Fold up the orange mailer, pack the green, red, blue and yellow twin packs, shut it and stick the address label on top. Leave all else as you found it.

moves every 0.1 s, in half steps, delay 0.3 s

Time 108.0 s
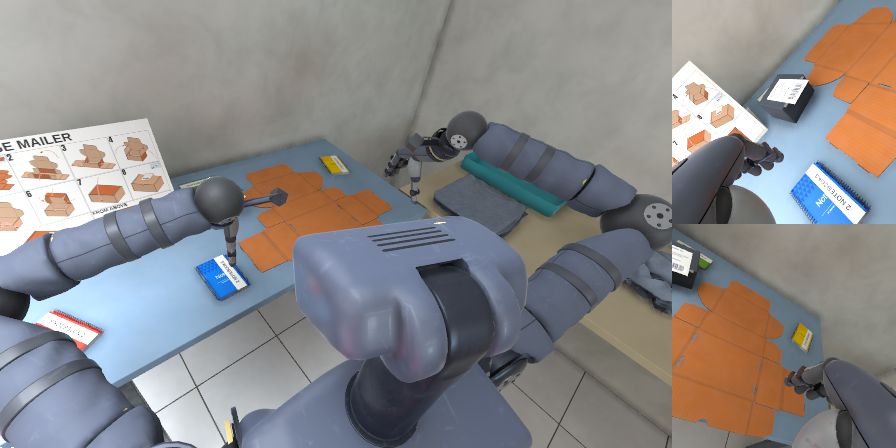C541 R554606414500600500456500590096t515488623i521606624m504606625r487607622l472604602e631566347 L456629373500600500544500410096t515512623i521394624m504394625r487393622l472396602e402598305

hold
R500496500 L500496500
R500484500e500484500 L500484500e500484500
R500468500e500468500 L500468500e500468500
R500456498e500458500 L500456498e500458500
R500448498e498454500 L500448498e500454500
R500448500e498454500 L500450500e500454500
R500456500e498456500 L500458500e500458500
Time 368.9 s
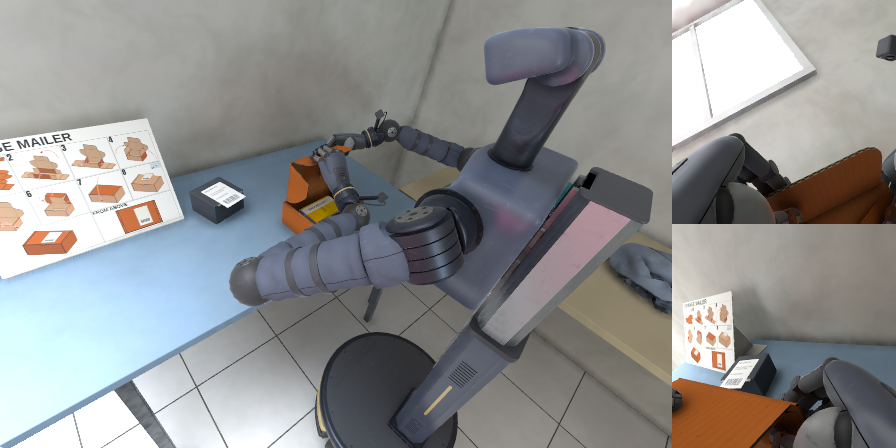C541 R510629475452554430416495554004t515541622i521560625m504560624r487559622l473560609e632623494 L505614453456531584522595477003t514463625i520445626m503445626r487446622l472446610e476628348

Lr500492500l501493499
Li501499499m500499500
Rt502516494i499488496m500496499l500499500 L500498498499500498500
L501486494492500492500
L503472486485500486500
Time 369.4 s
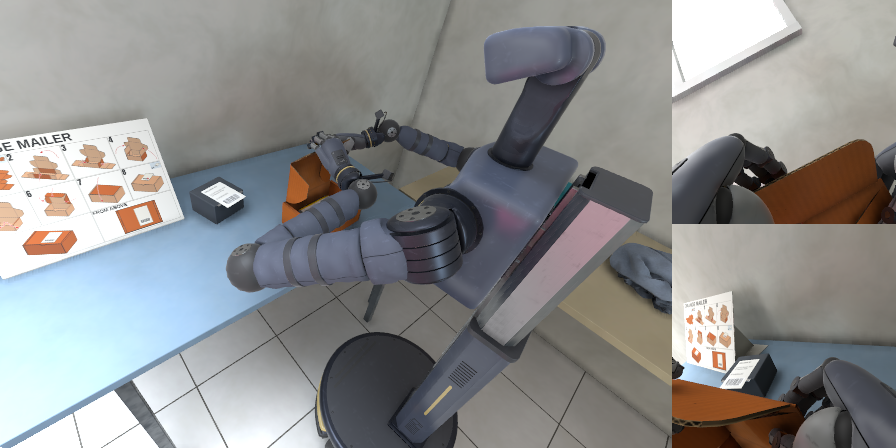C541 R510629475452554430416495554004t515540623i521559625m505559624r487557622l473558609e632623494 L505612454462551577536585461036t515478625i521428625m504427625r487428622l473428610e474624352

L509458471483500484500
L515446462485500486500t500504500i500497500m500497500r500496500l500496500e486464523
L517442479485498486500e490456549
L517440508483498484500e503452575
Rt501515494m500496498r501496498 L514440538476498478500
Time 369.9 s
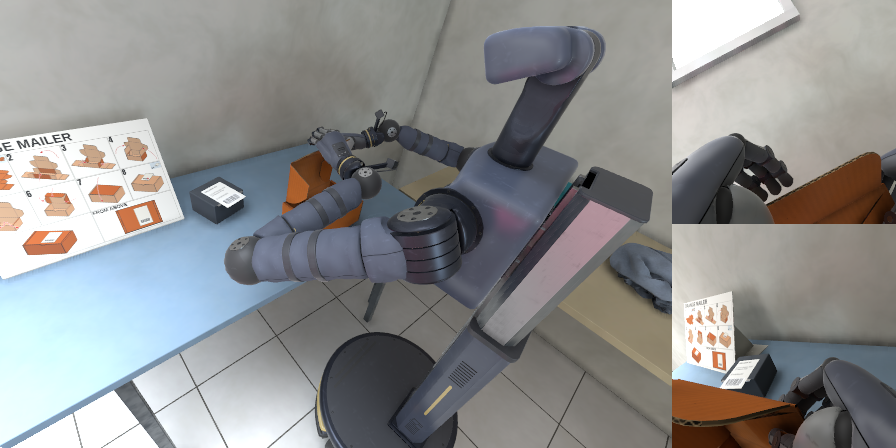C541 R510629475452554430416495554003t515541623i521559625m505559624r487557622l473557609e632623494 L506607451467561572544577454037t515479625i521427625m504427625r487427622l473425609e473620354

L508442560472500473500
L500456570467508465500
L488478567465516459500
L472506555465524457500
L461532542469532458500
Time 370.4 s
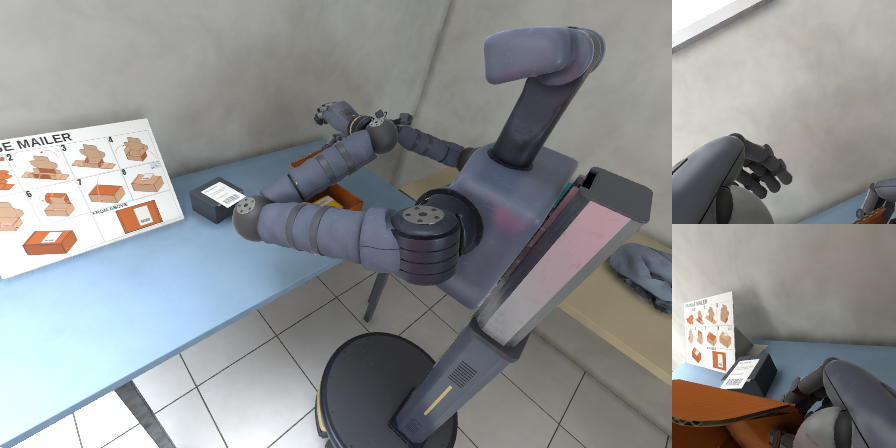C541 R510629475452554430416495554003t515540623i521559625m504559624r487557622l473557609e632623494 L510592455480579558557558441043t515482625i521424625m504424625r487423622l473421609e474607374

L460546531469534458500
Rt501513495i500490496r500498499 L465552525469532458500
R502500500t500510496i500492497 L479544520474526463500e501500502
R503500503t500507498i500494498m500498499r500499499 L490536514478520472500e496484501
R505500503t500502499i499498499m500499499r500499500 L494524509484514480500e497484503
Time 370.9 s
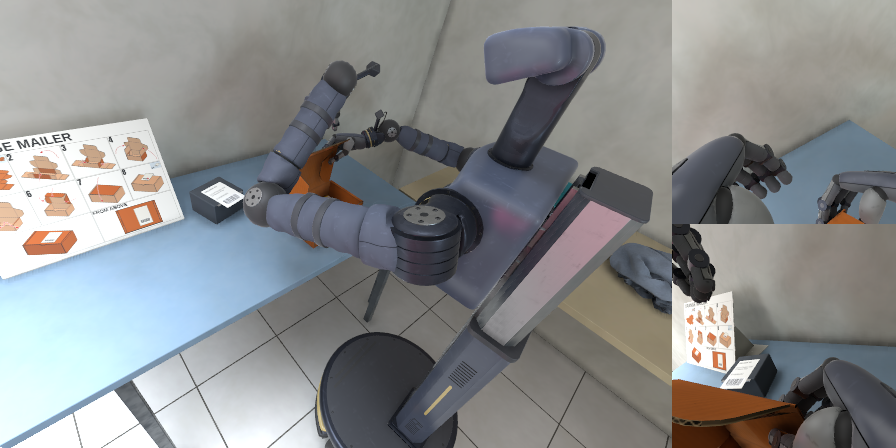C541 R510629475452554430416495554003t515540623i521559625m504559624r488557622l473557609e632623494 L505595468525593528553511416043t515483625i521424625m504424625r487423622l473421609e477606380

R505500503t500499500i499501500m500501500r500501500l500501500 L499516506489510485500
R505500505t500498500i500502500m500502500r500502500l500503500 L501510504494506492500
R505500505t499500500i501500500m500501500r500501500l500501500
R505500505t499500500i500501500m500501500r500502500l500502500
R507500506t499498500i500502500m500503500r500504500l500504500
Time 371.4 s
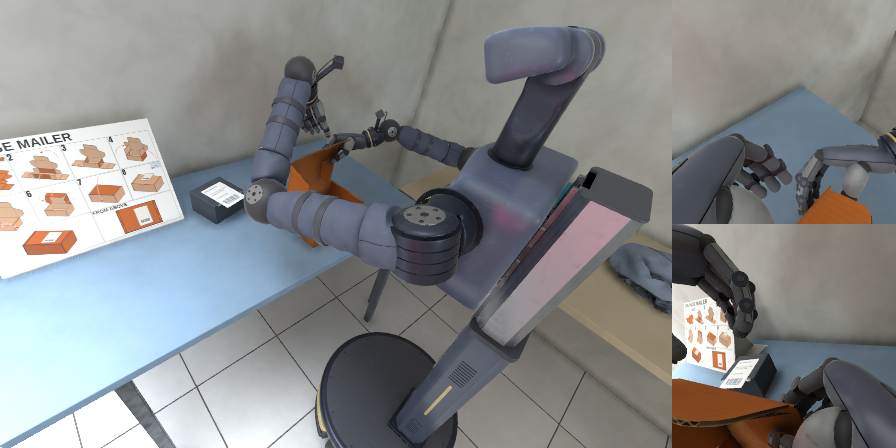C541 R511629475453554430416495553006t515539623i521560625m504559624r487558622l473557609e633623494 L503603470551586504536483408043t515483625i521424625m504424625r487423622l473421609e477605381

R517500514t500486500i499511500m500512500r500513500l499514500
R527500523t500492500i500504499m500506500r500505500l500507500
R536498531t500485499i500510499m500510500r500510500l500511500
R539496536t500495500i500502500m500503500r500504500l501505500
R540494538t500489500i500510500m500510500r500511500l501510500
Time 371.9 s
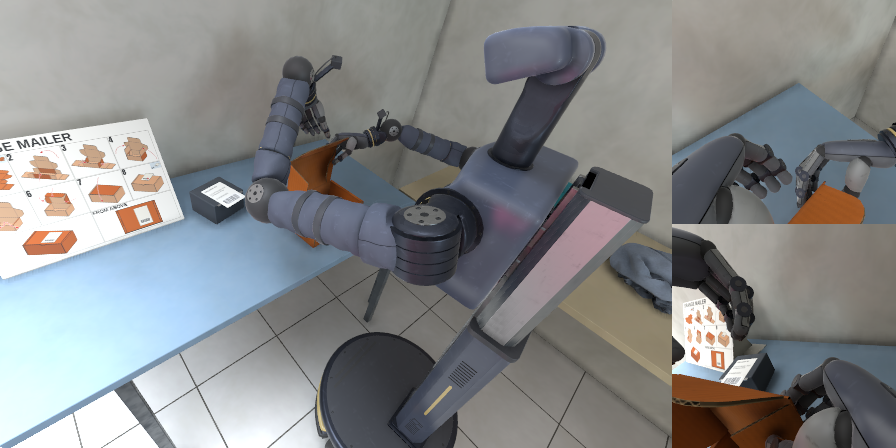C541 R513629477453554430416495554020t515531624i521567626m504566625r487565622l472565609e635622494 L503603471552586502535481408043t515483625i521424625m504424625r487423622l473421609e477605382

R537494544t500496500i500503500m500504500r500505500l500506500
R526494555505492495500t500497500r500504500
R514500561512484493500
R494508542524470495500
R474520516535460500500
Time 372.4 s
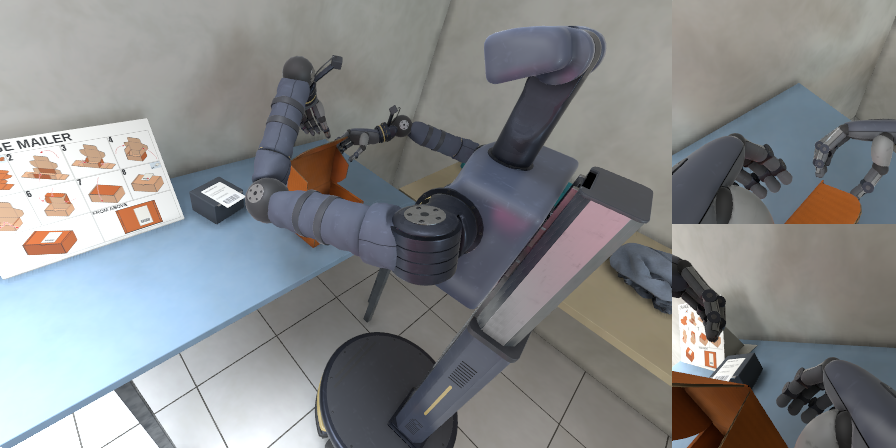C541 R523628488452554430416495554047t515516624i521578625m504578625r487577622l473579609e645618494 L503603471552586502535481408043t515483625i521424625m504424625r487423622l473421609e477605382

R456528502538454503500
R449534500538452503500
R444538501540452505500
R440540500537452509500
R442542492535450508500
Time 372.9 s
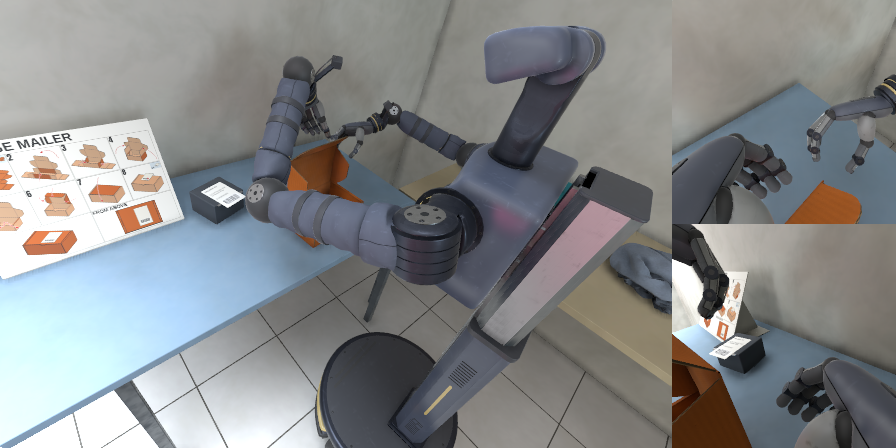C541 R521633497474571435404487525046t515516624i521577625m504578625r487578622l472579609e629620496 L503603471552586502535481408043t515483625i521424625m504424625r487423622l473421609e477605382

R445544481535450508500
R452548462533450508500
R462552444529450507500
R472548438523454508500
R481542440517462506500e467506484
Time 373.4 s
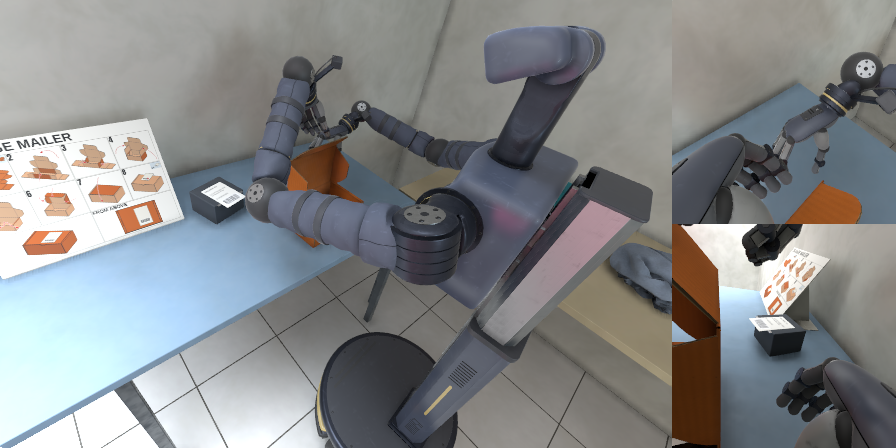C541 R506645496495589455406481473046t515516624i521577625m504578625r487578622l472579609e601620495 L503603471552586502535481408043t515483625i521424625m504424625r487423622l473421609e477605382

R489532452513474505500
R493520468510482502500
R496510483
R499504496500498500500
hold
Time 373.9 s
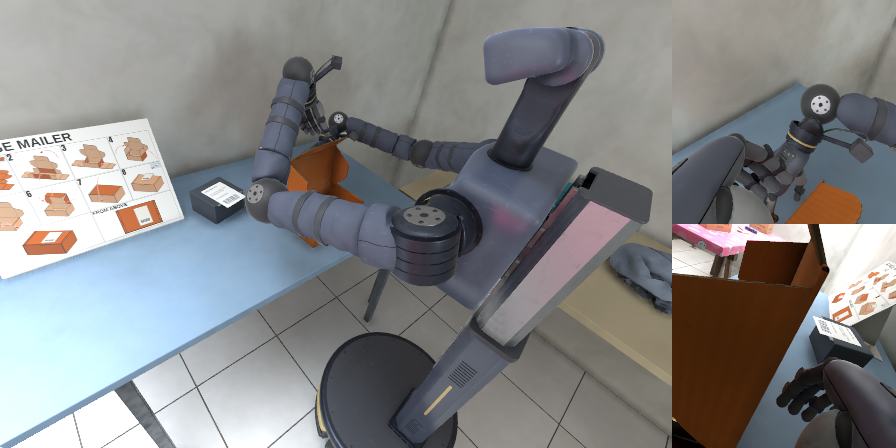C541 R499657482503596474424485436046t515516624i521577625m504578625r487578622l472579609e589621490 L503604471552586502535481408043t515483625i521424625m504424625r487423622l473421609e477605382

hold
R497508493500496500500 L503506488503492503500t500502500i500497500m500498500r500498500l500498500
R497520487500494500500 L504512476505488505500t500503500i500496500m500496500r500497500l500496500
R498526483500492500500 L503514480503492503500t500505500i500495500m500495500r500496500l500495500
R502524482500494500500 L504514491t500503500m500497500l500497500
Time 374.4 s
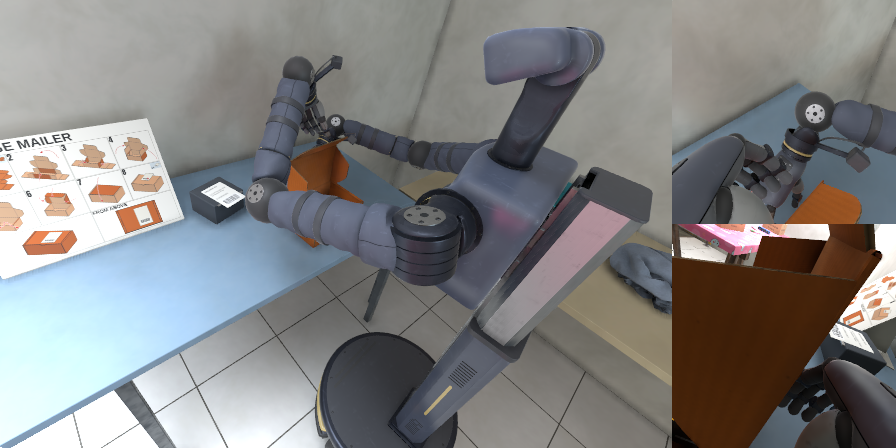C541 R499659480504597475427486433046t515516624i521577625m504578625r487578622l472579609e587621489 L503603471552586502535481408043t515483625i521424625m504424625r487423622l473421609e477605382

R508518485500496500500 L514514493501500502500t500504500i500497500m500497500r500497500l500497500
R511510490 L521514489503500505500t500504500i500497500m500497500r500497500
L525514479505500505500
R503500497 L524514475505500505500t500504499i500498500m500498500r500498500l500499500
L524514475507500506500
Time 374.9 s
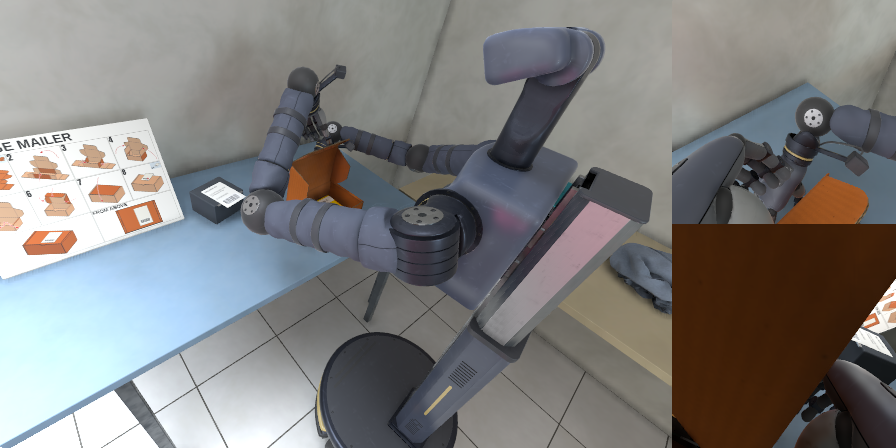C541 R499664476506597475431486429046t515516624i521577625m504578625r487578622l472579609e586624487 L504607467549587508541485410053t515487625i521419625m504419625r487419622l473416609e476609377

L526514477506500508500t500505499i500498500m500498500r500497500l500498500
L526518477506500508500t500505500
L524522479506500508500t500506500i500497500m500497500r500497500l500498500
L524524479506500508500l500498500
L523524481506500508500t500506500i500497500m500497500r500497500l500497499
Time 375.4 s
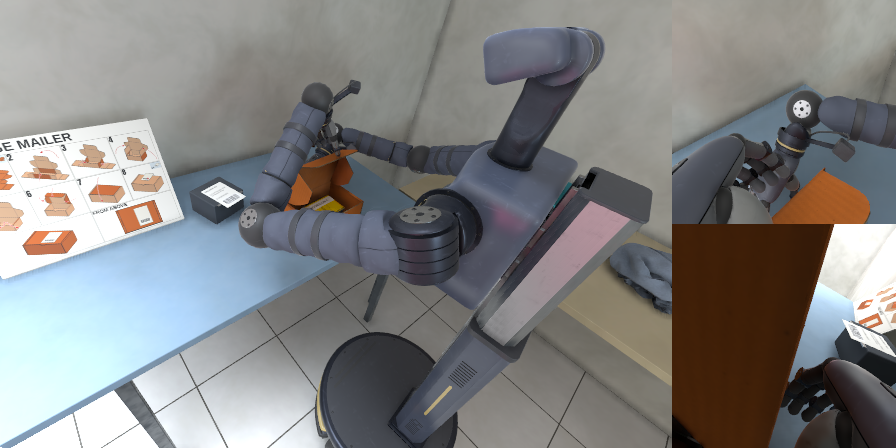C541 R500665475506597476431486429046t515516624i521577625m504578625r487578622l472579609e587625487 L511611461544589513542493410060t515491624i521416625m504416625r487415622l473413609e476615372

L520528484507500506500
L518530486507500506500t499506500i500497500m500496500r500496500l499496499
L513534489t499505500i500497500
L510534492503500503500t499505500i500496500m500496500r500496500l499496498
L505538497
